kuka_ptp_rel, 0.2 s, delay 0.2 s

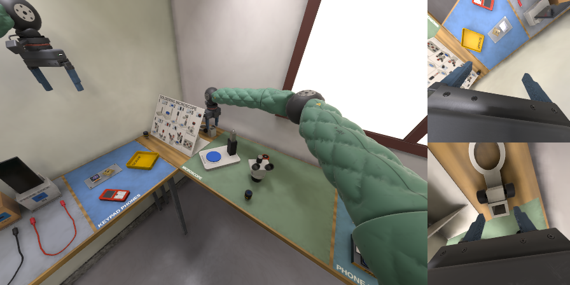R joints 93 11 -105 58 -80 80 8, 989 23 83, 0 0 -100, 62 -79 0, 63. L joints 141 69 -125 96 108 -102 23, 703 580 415, 0 0 -100, 0 100 0, 110. Torso joints 647. Base. Head 0 37. Camera 151 7 580, 79 0 -61, 1 -100 0

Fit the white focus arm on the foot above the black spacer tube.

R: PTP_REL {A1 -0.36, A2 -0.15, A3 -0.08, A4 -0.35, A5 -0.15, A6 -0.26, A7 -0.17}
